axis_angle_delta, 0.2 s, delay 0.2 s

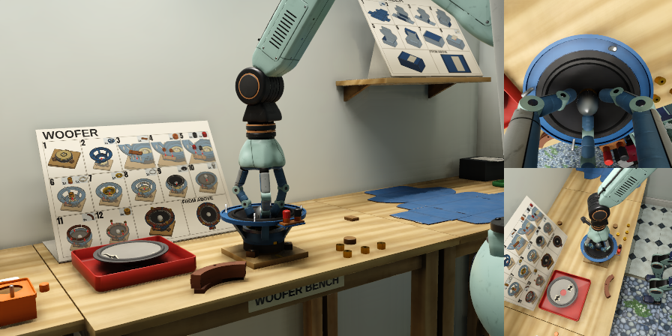R 473 145 92, 1 0 -100, -86 -50 0, 37, tips 0 -27 147, 23 13 146, -23 13 147. Base. Camera -349 746 321, 81 -57 -14, -58 -82 -3

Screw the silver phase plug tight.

position: 0.0 0.0 0.0; rotation: 0.00 0.00 1.00 33.2; gripper: 3.9; thumb: 0.0 0.0 0.0; index: 0.0 0.0 0.0; middle: 0.0 0.0 0.0
base: 0.0 0.0 0.0
